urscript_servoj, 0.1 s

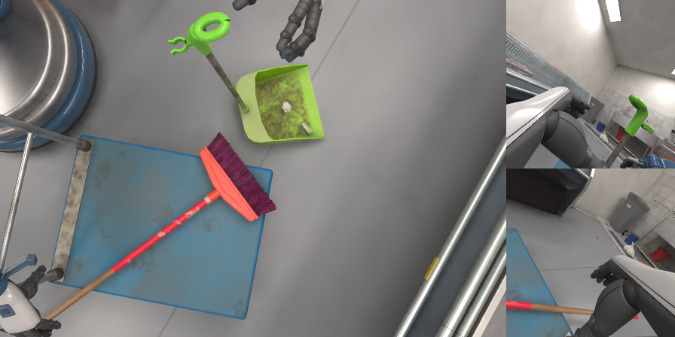R joints 77 7 -103 74 -137 64 -95, 824 124 411, 0 0 -100, 100 0 0, 136, tips 21 -15 175, 30 148 177, 6 149 178, -18 150 173, -40 147 146. L joints -12 49 77 62 122 -100 -5, 339 868 744, 46 -88 -16, -85 -38 -37, 136, tips 22 16 175, 30 -149 177, 6 -149 178, -18 -150 172, -40 -147 146. Torso joints 6. Camera 697 758 1619, -7 2 -100, 25 97 0
servoj([1.3526, 0.1162, -1.8052, 1.2945, -2.3990, 1.1212, -1.6528]) # right
rq_move(0) # right
set_thumb([0.021, -0.015, 0.175]) # right
set_index([0.030, 0.148, 0.177]) # right
set_middle([0.006, 0.149, 0.178]) # right
set_ring([-0.018, 0.150, 0.173]) # right
set_little([-0.040, 0.147, 0.146]) # right
servoj([-0.2114, 0.8562, 1.3424, 1.0823, 2.1270, -1.7426, -0.0828]) # left
rq_move(0) # left
set_thumb([0.022, 0.016, 0.175]) # left
set_index([0.030, -0.149, 0.177]) # left
set_middle([0.006, -0.149, 0.178]) # left
set_ring([-0.018, -0.150, 0.172]) # left
set_little([-0.040, -0.147, 0.146]) # left
set_torso([0.006])

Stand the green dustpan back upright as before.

halt
